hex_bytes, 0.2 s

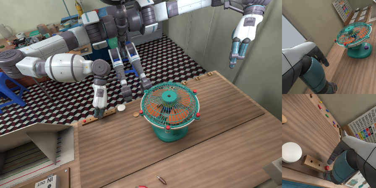R -307 610 440, -37 92 -10, 9 -7 -99, 11, tips 21 36 154, 23 81 155, 9 54 93. L 343 393 513, -7 99 -15, 41 17 90, 38, tips 22 -18 153, 22 -98 155, 9 -54 92. Base. Camera 1454, -10 73 67, 99 13 0

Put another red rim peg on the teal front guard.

800800800800800800E9B7FF8278008037E5800800800800800800800800800800ADB800800800800800800800800800800800800
